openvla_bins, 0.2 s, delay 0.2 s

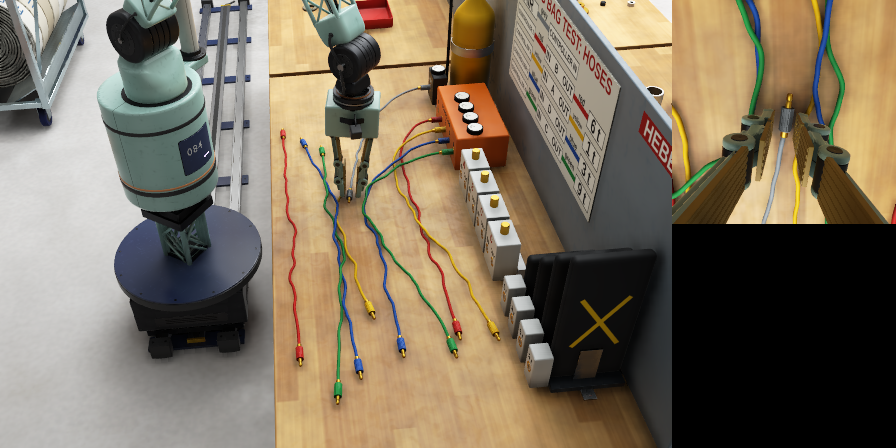R 35 -92 1747, -1 76 65, -100 -6 5, 24. Base. Camera 1895, -4 -76 -65

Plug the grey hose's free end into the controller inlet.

128 128 128 129 128 128 0 128 128 128
